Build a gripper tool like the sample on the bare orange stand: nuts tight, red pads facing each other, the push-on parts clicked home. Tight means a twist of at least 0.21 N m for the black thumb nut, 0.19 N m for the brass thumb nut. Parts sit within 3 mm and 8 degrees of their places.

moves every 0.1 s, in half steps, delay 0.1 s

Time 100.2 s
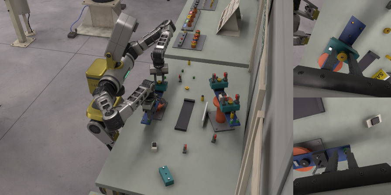C540 R491810577503600499473500404024e447758518 L505804644500600500599500513034e523745714

R600504567494464474512 L500500500500388500500
R606518571497458470500e580492550 L500500500500386500500
R610524574499456467500 L500500500500386500500
R607528574503456465500 L500498500500386500500e477466498
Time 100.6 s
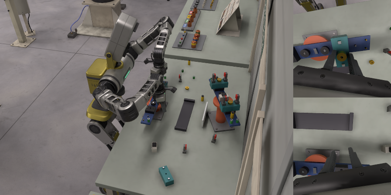C540 R513811592522598500499500400036e465754527 L505804644500600500554500584034e519739714

R606530576507454466500 L500500500500388500500
R606530576509454467500 L500500500500388500500
R605530577509456467500 L500500500500394500500
R603528579513456468500e540544534 L500500500500434500500
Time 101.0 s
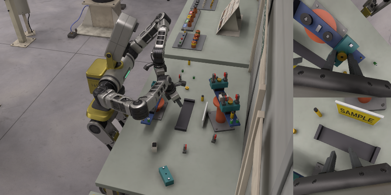C540 R540818611545588518537500407036e480763538 L505804644500600500463500593034e513731713

R601526579515456469500e536548533 L500500500500478500500
R597524577518458471500e535554537
R591520572517462476500
R570514553512476484500
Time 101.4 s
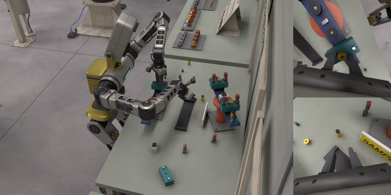C540 R558822626551576540561501421036e487771545 L505804644500600500454500589034e513730713

R546508533506490492500
R521504515
hold
hold
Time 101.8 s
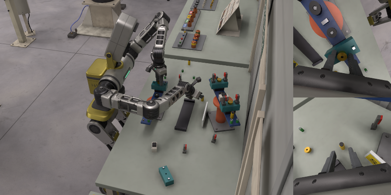C540 R567824633552571547567500426036e491777553 L505804644500600500454500589034e513730713

hold
hold
hold
L500500500500548500466e507508500
L500500500500594500500
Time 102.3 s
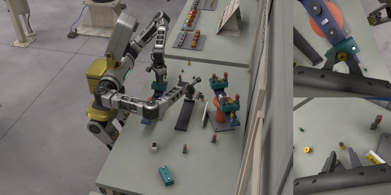C540 R567824633552571547567500426036e491777552 L505804644500600500459500591031e513730713

R502500501 L500500500500608500500
L500500500500610500500
L500500500500612500500e519528501
L499500502500612500500
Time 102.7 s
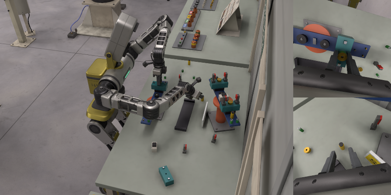C540 R567824633552571547567500426036e491777553 L505804644500600500540500592024e518737714

L499500502500610500500
R500500500 L499500502500610500500
L500500503500612500500e513524499
L500500503500612500500
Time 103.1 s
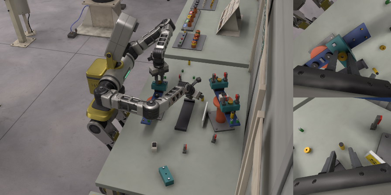C540 R567824633552571547567500426036e491777553 L505804644500600500595500531024e522743714

L500500503500610500500
L502500501500610500500
L500500500500612500500e510522497
L502500501500612500500
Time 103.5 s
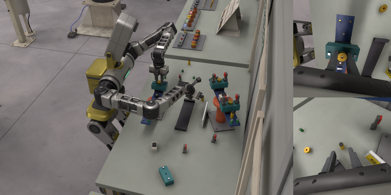C540 R567824633552571547567500426036e491777553 L505804644500600500586500449023e525749714

L502500501500610500500
L502500501500610500500e509522494
L502500501500612500500
L502500501500612500500
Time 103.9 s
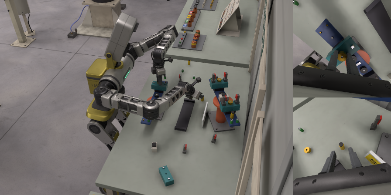C540 R567824633552571547567500426036e491777552 L505804644500600500518500402023e527754713

L502500501500610500500e507520493
L502500501500610500500
L502500501498612499500
L502500501498612499500e505522496
